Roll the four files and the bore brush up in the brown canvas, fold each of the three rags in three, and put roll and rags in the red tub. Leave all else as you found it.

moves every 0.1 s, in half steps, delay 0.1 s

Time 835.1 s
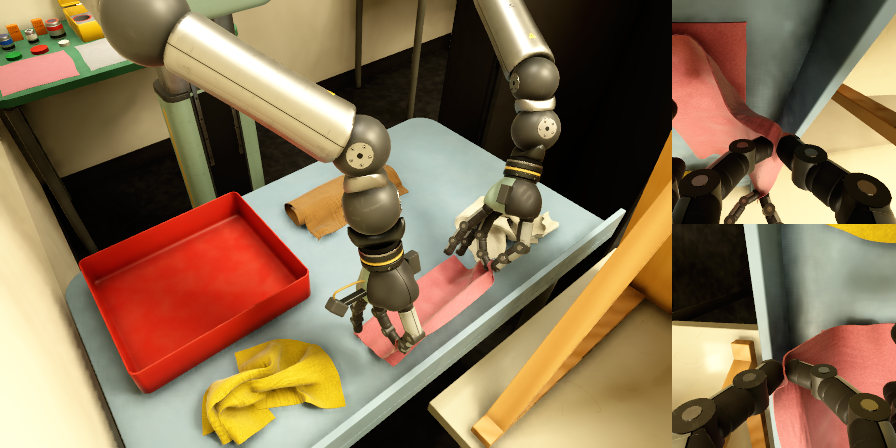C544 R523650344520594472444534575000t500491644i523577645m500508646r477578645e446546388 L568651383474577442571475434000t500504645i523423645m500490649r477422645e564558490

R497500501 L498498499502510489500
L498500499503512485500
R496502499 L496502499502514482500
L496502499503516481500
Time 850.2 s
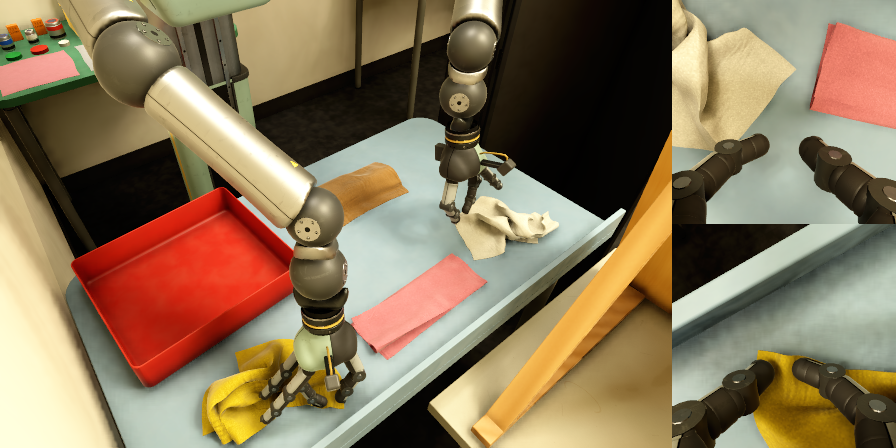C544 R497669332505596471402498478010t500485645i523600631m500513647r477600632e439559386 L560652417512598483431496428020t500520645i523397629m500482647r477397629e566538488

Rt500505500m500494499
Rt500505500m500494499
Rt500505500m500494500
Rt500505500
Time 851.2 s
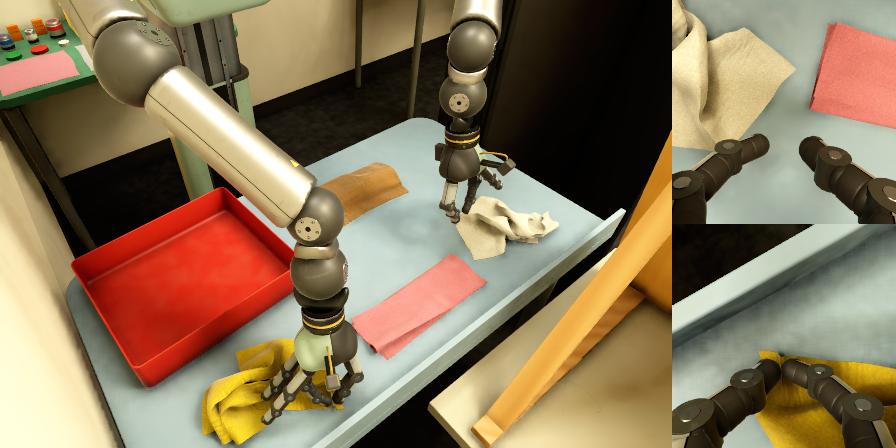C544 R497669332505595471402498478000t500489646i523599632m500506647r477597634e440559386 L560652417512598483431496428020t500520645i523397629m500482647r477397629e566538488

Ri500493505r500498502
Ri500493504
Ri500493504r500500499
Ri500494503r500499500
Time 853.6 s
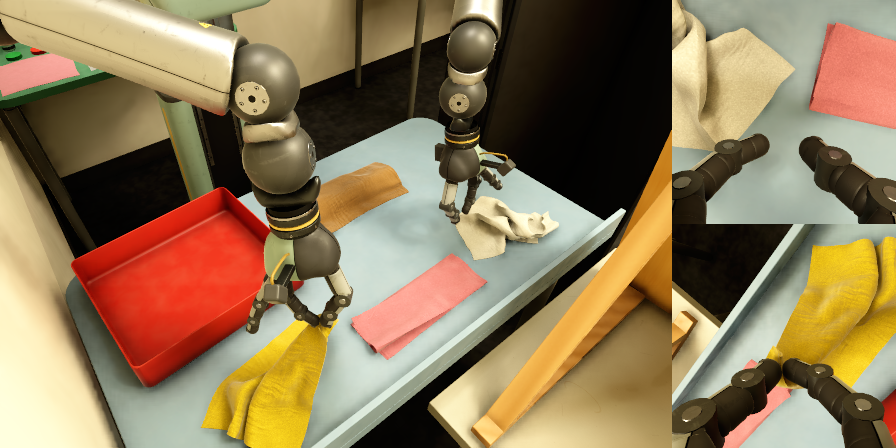C544 R494625339514597481403517516000t500489646i523586641m500506648r477586641e415532372 L560652417512598483431496428020t500520645i523397629m500482647r477397629e566538488

R497436515504518498500
R496436514504518498500e506454506
R496432514504518498500e508438510
R499430516504520498500e510438514
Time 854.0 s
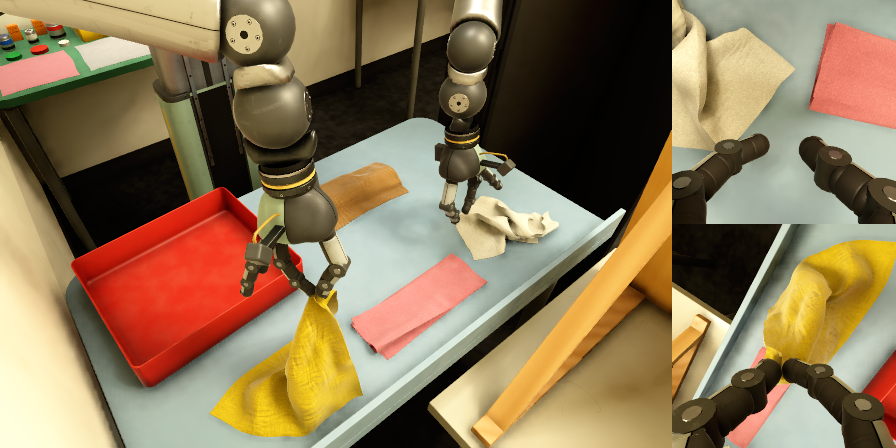C544 R493611343513598483407518531000t500489646i523586641m500506648r477586641e413524372 L560652417512598483431496428020t500520645i523397629m500482647r477397629e566538488

R499432516506520499500e512438518
R499434516506520499500e513438520
R499436516504520498500e511448519
R498444521506518499500e509464516
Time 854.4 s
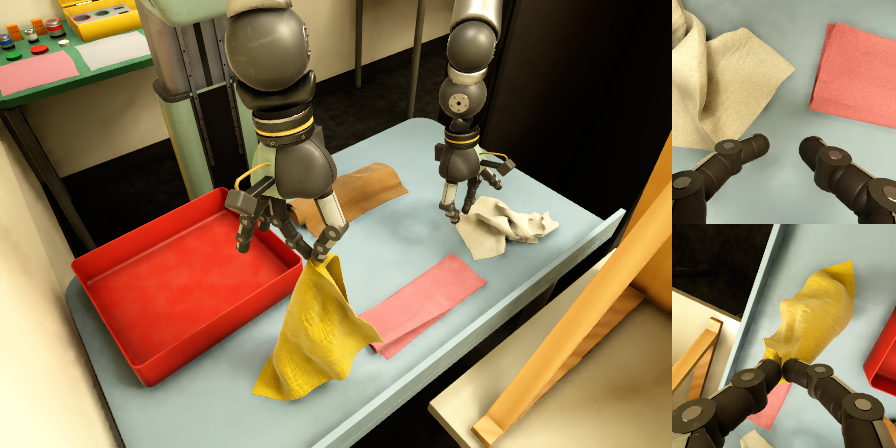C544 R493596346512598484412518545000t500489646i523586641m500506648r477586641e414510376 L560652417512598483431496428020t500520645i523397629m500482647r477397629e566538488

R498452521506518499500e510472514
R500460522503518499500e512470515
R501468524504518501500e513472516
R507474533506516499500e517472518
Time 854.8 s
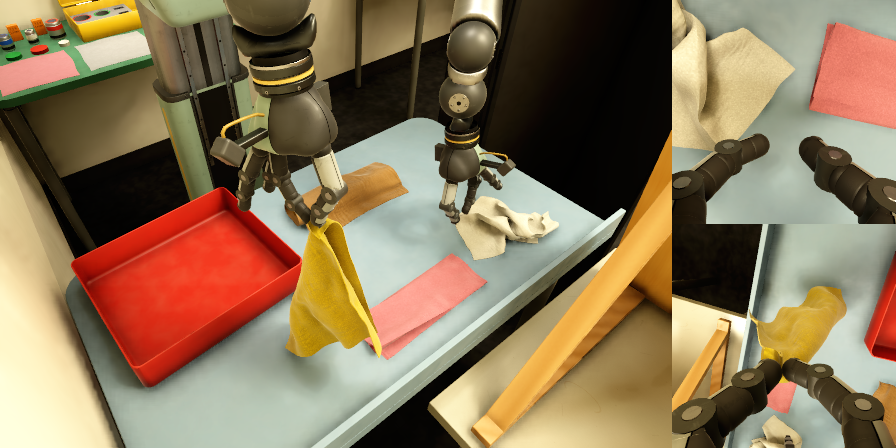C544 R493586350511598485420517557000t500489646i523586641m500506648r477586641e414502379 L560652417512598483431496428020t500520645i523397629m500482647r477397629e566538488

R513482545504516501500e521482516
R521486559504518501500e529486517
R529486569504518501500e535478523
R534488575506516502500t500507497m500489495e541482525
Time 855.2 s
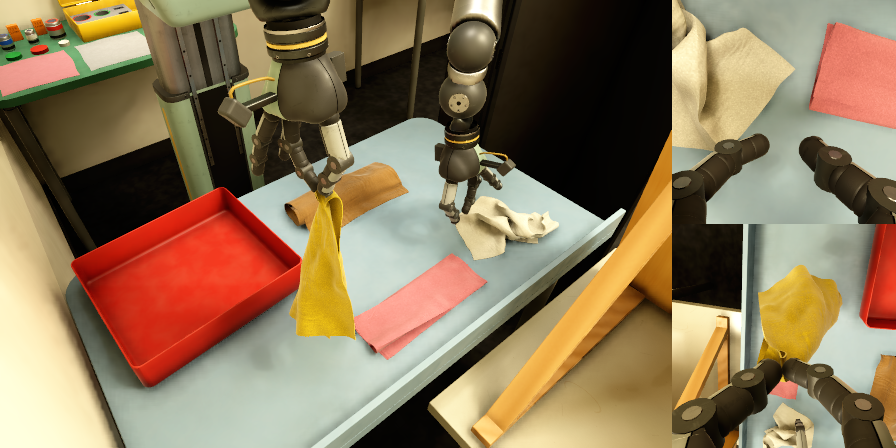C544 R496581359509599487428515568000t500489646i523586641m500507648r477586641e417496382 L560652417512598483431496428020t500520645i523397629m500482647r477397629e566538488

R537488578506516502500t500508497i500499501m500487495r500499500e543482529
R534490573504514501500t500509496i500497502m500486493r500497501e542482530
R530490563504512501500t500510496i500496502m500485493r500496502e538490525
R521494548504508501500t500509496i500498501m500486493r500495503e529498517
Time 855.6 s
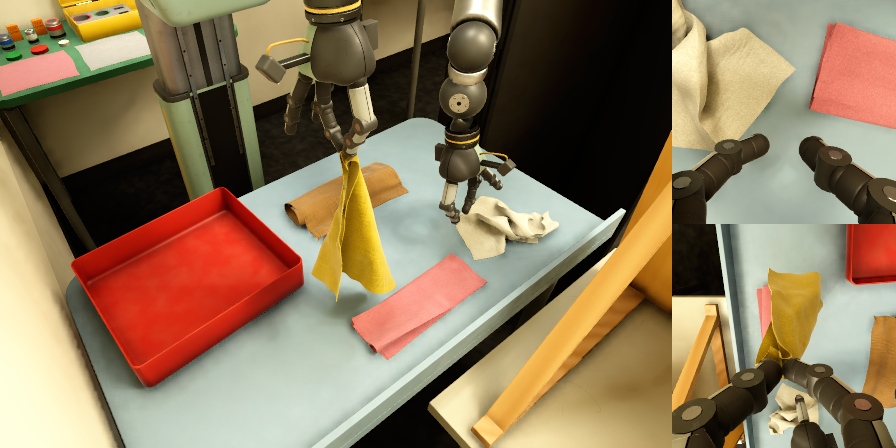C544 R503579373507599490436512576000t500490646i523586642m500506648r477585642e425491388 L560652417512598483431496428020t500520645i523397629m500482647r477397629e566538488

R512496532503506499500t500507498i500499500m500490496r500497501
R504496515r500501500
Ri500502499r500504498
Ri500503498
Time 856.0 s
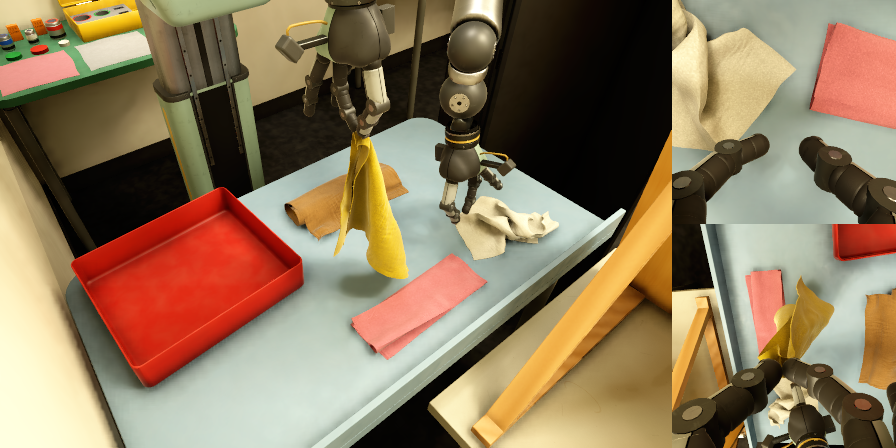C544 R507578382506599492441510580000t500490646i523582643m500506648r477580644e429491391 L560652417512598483431496428020t500520645i523397629m500482647r477397629e566538488

Rt500507497m500489495r500503498
Ri500502499
hold
hold
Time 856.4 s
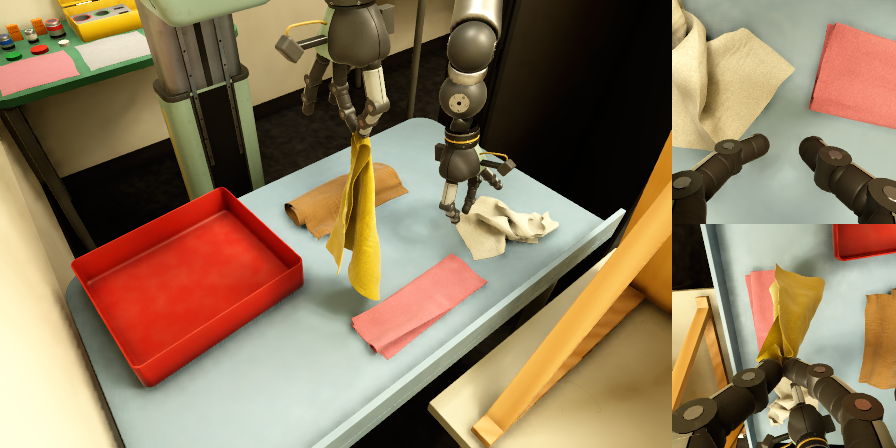C544 R507578382506599492441510580000t500490646i523585641m500507648r477585641e429491391 L560652417512598483431496428020t500520645i523397629m500482647r477397629e566538488

hold
hold
hold
hold
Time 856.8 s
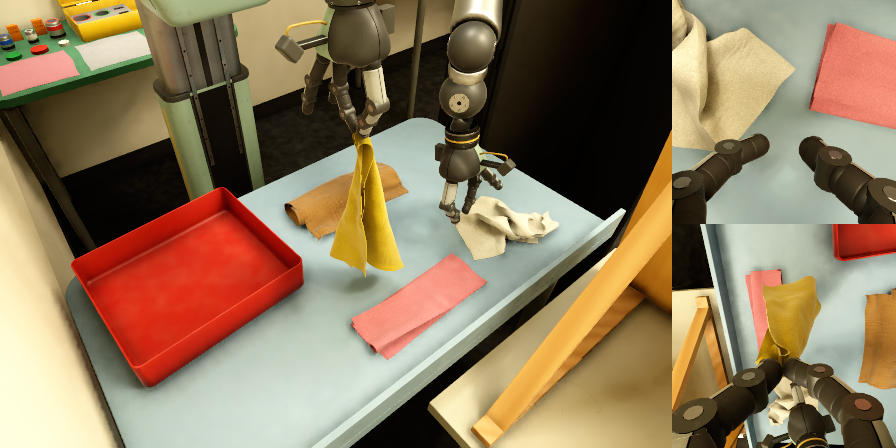C544 R507578382506599492441510580000t500490646i523586641m500507648r477586641e429491391 L560652417512598483431496428020t500520645i523397629m500482647r477397629e566538488

hold
hold
hold
hold
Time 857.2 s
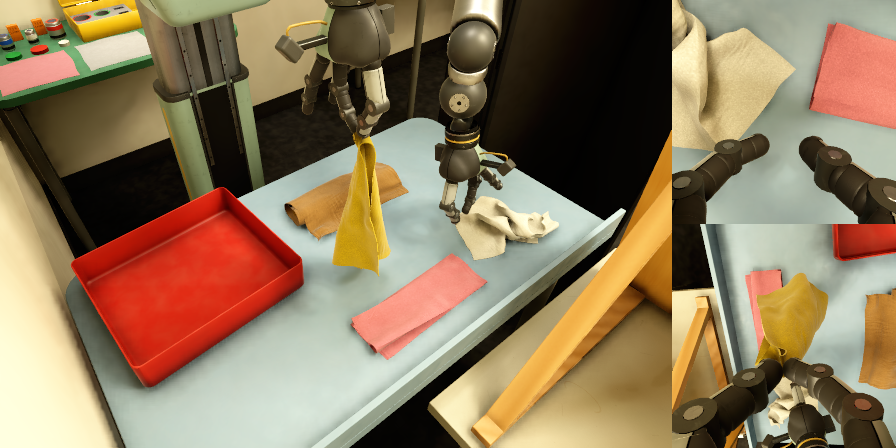C544 R507578382506599492441510580000t500490646i523586641m500507648r477586641e429491391 L560652417512598483431496428020t500520645i523397629m500482647r477397629e566538488

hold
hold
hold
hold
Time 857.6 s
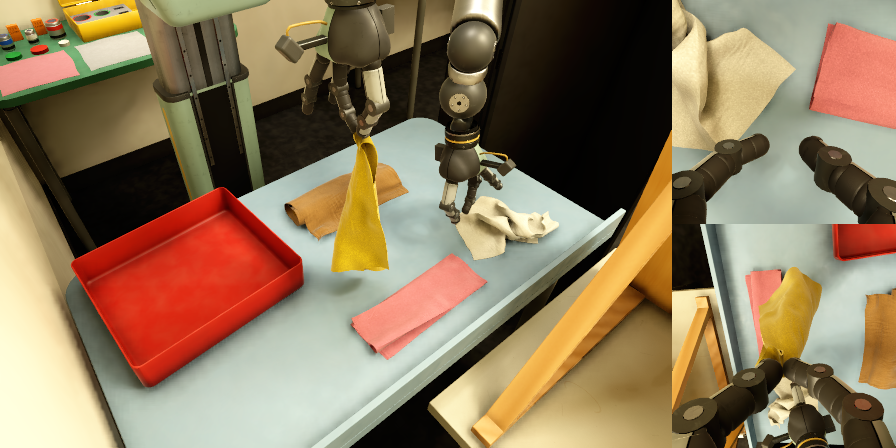C544 R507578382506599492441510580000t500490646i523586641m500507648r477586641e429491391 L560652417512598483431496428020t500520645i523397629m500482647r477397629e566538488

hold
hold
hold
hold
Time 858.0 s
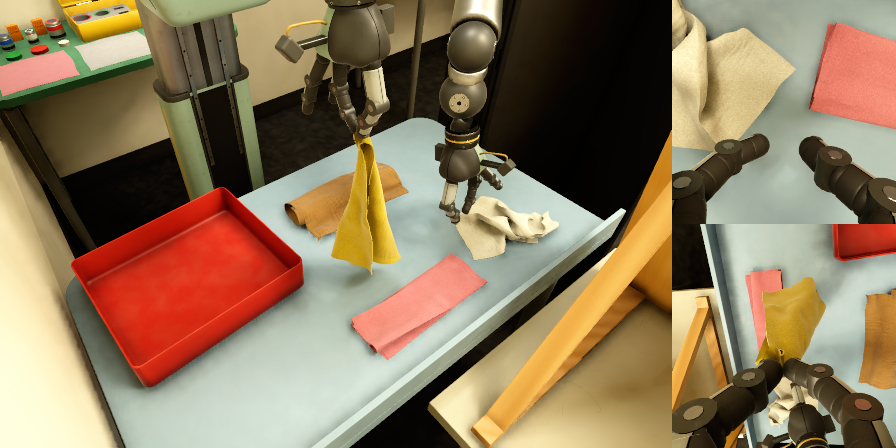C544 R507578382506599492441510580000t500490646i523586641m500507648r477586641e429491391 L560652417512598483431496428020t500520645i523397629m500482647r477397629e566538488

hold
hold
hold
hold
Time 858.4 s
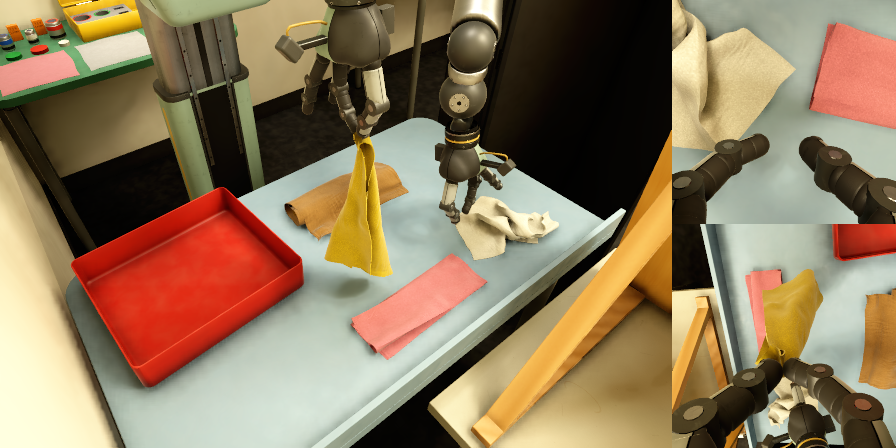C544 R507578382506599492441510580000t500490646i523586641m500507648r477586641e429491391 L560652417512598483431496428020t500520645i523397629m500482647r477397629e566538488

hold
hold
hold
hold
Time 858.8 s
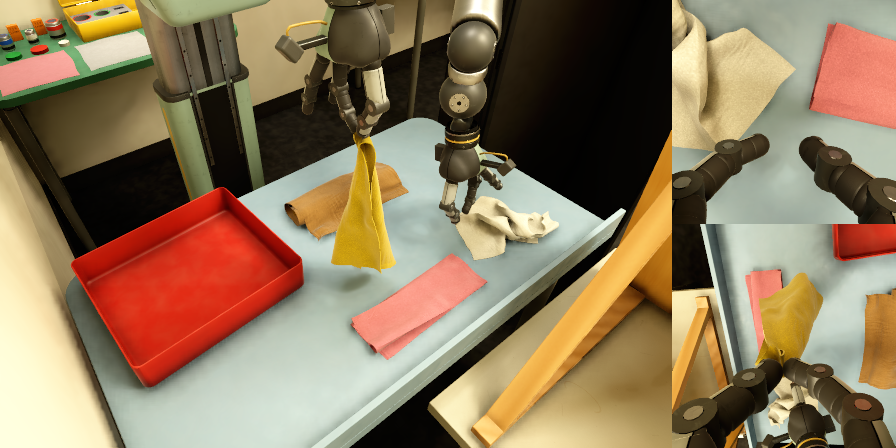C544 R507578382506599492441510580000t500490646i523586641m500507648r477586641e429491391 L560652417512598483431496428020t500520645i523397629m500482647r477397629e566538488

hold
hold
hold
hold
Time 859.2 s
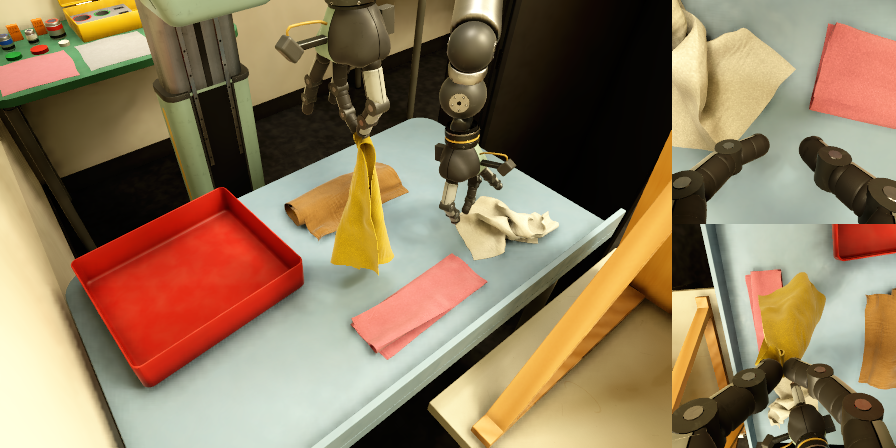C544 R507578382506599492441510580000t500490646i523586641m500507648r477586641e429491391 L560652417512598483431496428020t500520645i523397629m500482647r477397629e566538488

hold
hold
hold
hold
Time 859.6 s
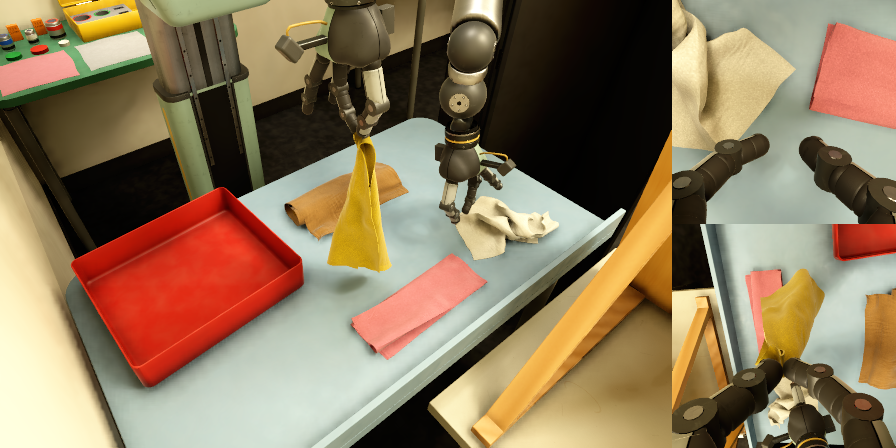C544 R507578382506599492441510580000t500490646i523586641m500507648r477586641e429491391 L560652417512598483431496428020t500520645i523397629m500482647r477397629e566538488

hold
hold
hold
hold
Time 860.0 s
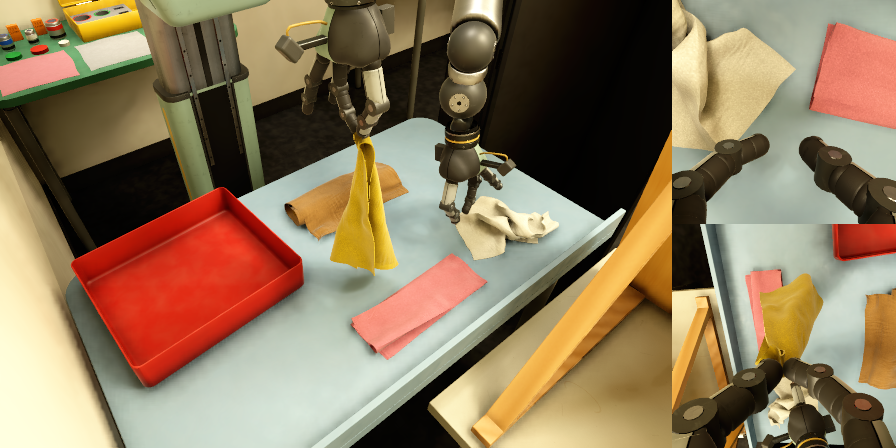C544 R507578382506599492441510580000t500490646i523586641m500507648r477586641e429491391 L560652417512598483431496428020t500520645i523397629m500482647r477397629e566538488

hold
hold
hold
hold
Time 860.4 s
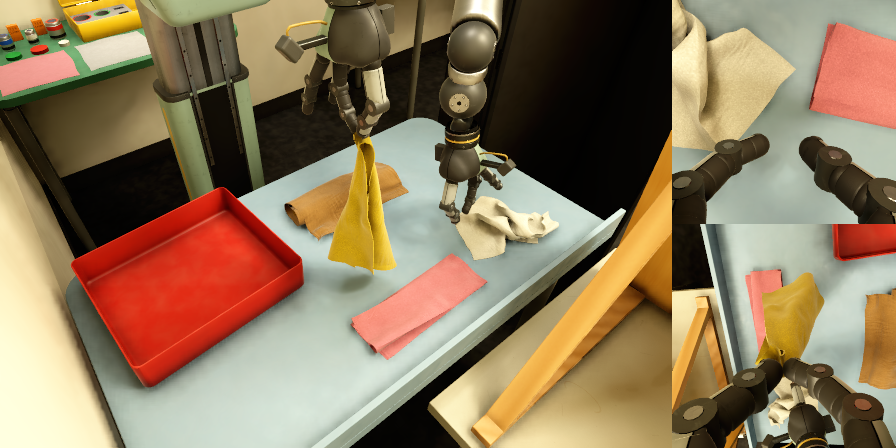C544 R507578382506599492441510580000t500490646i523586641m500507648r477586641e429491391 L560652417512598483431496428020t500520645i523397629m500482647r477397629e566538488

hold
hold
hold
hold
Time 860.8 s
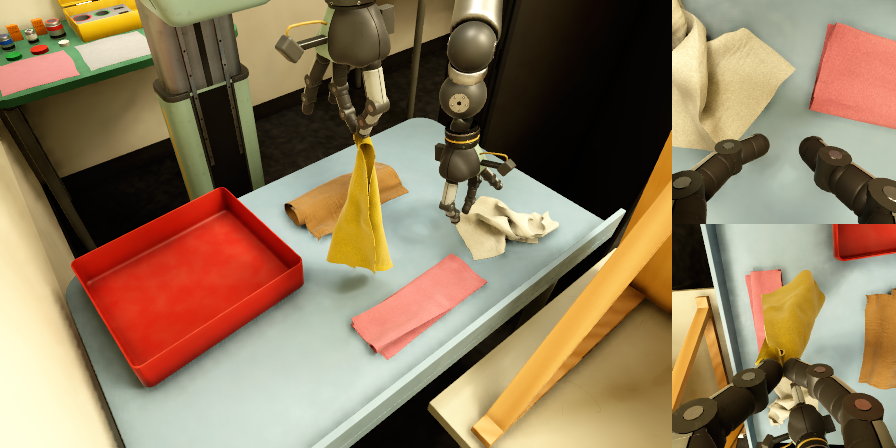C544 R507578382506599492441510580000t500490646i523586641m500507648r477586641e429491391 L560652417512598483431496428020t500520645i523397629m500482647r477397629e566538488

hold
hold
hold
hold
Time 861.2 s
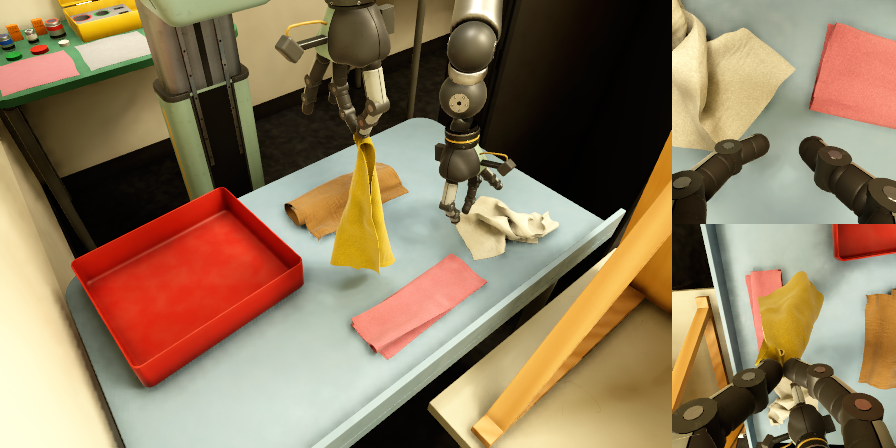C544 R507578382506599492441510580000t500490646i523586641m500507648r477586641e429491391 L560652417512598483431496428020t500520645i523397629m500482647r477397629e566538488

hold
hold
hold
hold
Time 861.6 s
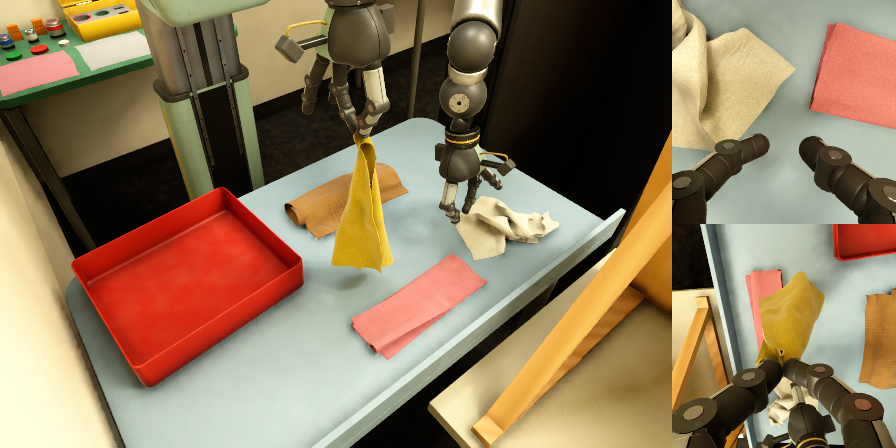C544 R507578382506599492441510580000t500490646i523586641m500507648r477586641e429491391 L560652417512598483431496428020t500520645i523397629m500482647r477397629e566538488

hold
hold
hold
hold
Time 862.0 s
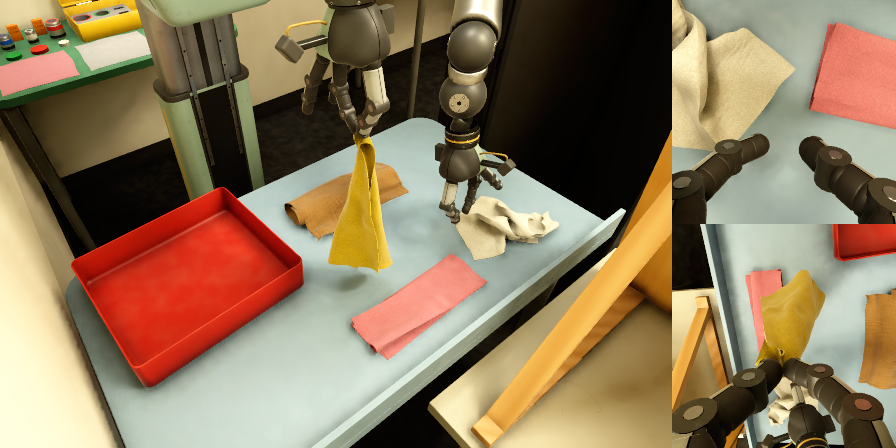C544 R507578382506599492441510580000t500490646i523586641m500507648r477586641e429491391 L560652417512598483431496428020t500520645i523397629m500482647r477397629e566538488

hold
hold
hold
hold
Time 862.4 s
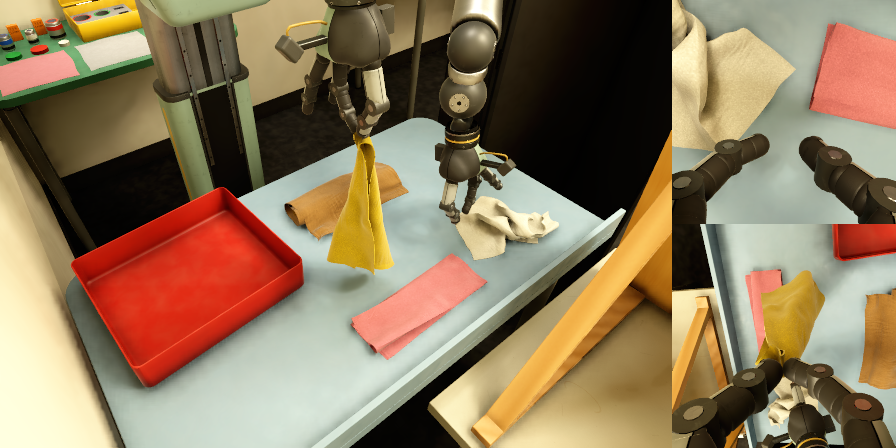C544 R507578382506599492441510580000t500490646i523586641m500507648r477586641e429491391 L560652417512598483431496428020t500520645i523397629m500482647r477397629e566538488

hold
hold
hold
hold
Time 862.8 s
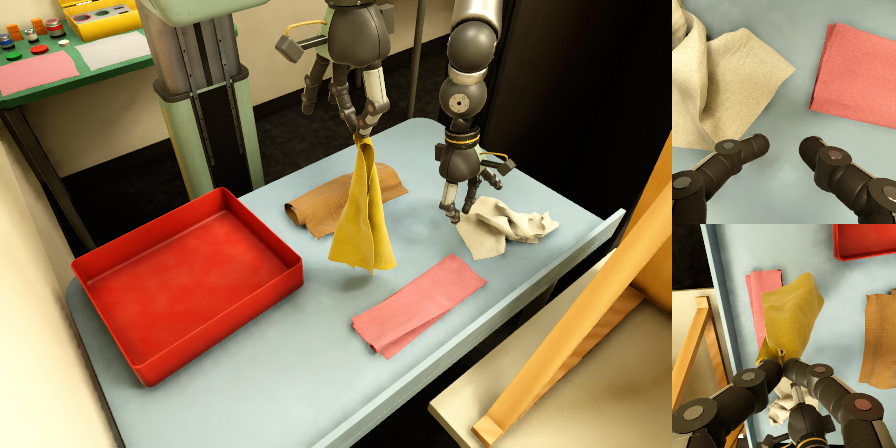C544 R507578382506599492441510580000t500490646i523586641m500507648r477586641e429491391 L560652417512598483431496428020t500520645i523397629m500482647r477397629e566538488

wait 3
R497498501500498500500 L497498501500498500500
L497498501499496502500m500499500
R496498502500494500500 L496496499498494503500
R496498502499490502500 L493494500497492505500
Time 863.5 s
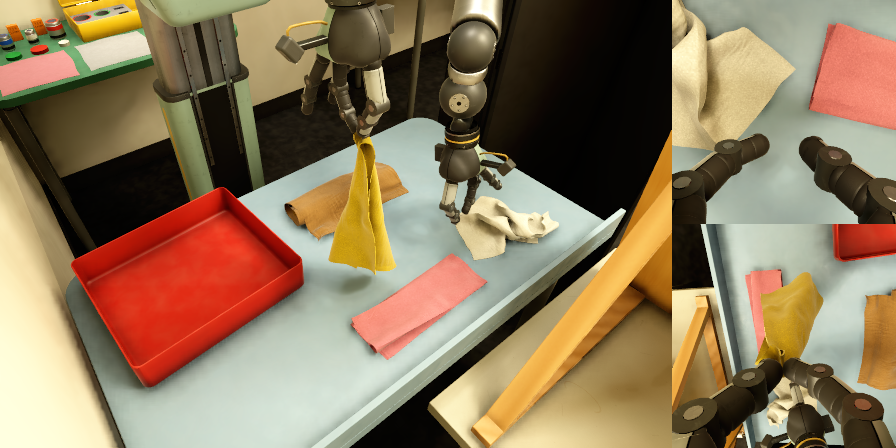C544 R507578382506599492440510579000t500490646i523586641m500507648r477586641e429491391 L560652417512598483432496427020t500520645i523397629m500482647r477397629e566538488

R497498501499488502500 L488492499496488507500
R497500501499486502500 L487492498496486509500t500501500
R496500502500482500500 L488490497495484511500
R496498502500480500500 L488490497494482513500
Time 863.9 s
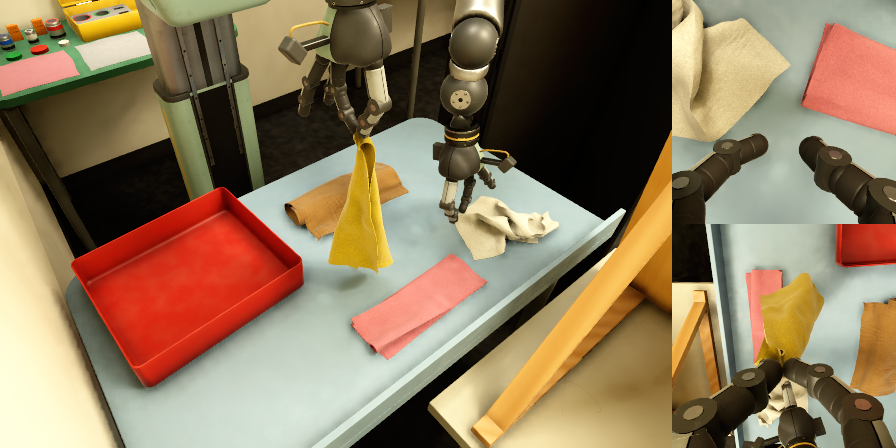C544 R507578382506599492433510574000t500490646i523586641m500507648r477586641e430490391 L558651416508598481439490422021t500520645i523397629m500481647r477397629e567538490

R496498499499478502500 L482490498495482516500
R494498501496478502500 L481490497495480516500t500501500m500499500
R496498502497476501500 L483486496493476517500
R497498501499472502500 L481486497495476518500
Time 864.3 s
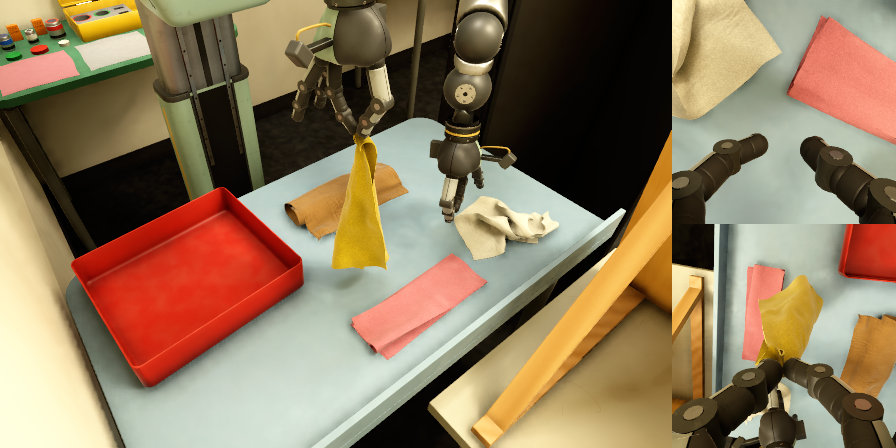C544 R507578382506599491422510562000t500490646i523586641m500507648r477586641e429489392 L555649415501598478452481414022t500521645i523397629m500481647r477397629e568540494

R496498499498472503500 L479486496495476518500
R496498499498470503500 L479488496496474521500m500499500
R496500499499470502500 L479486496496474524500
R497498501499470502500 L480486494497474522500
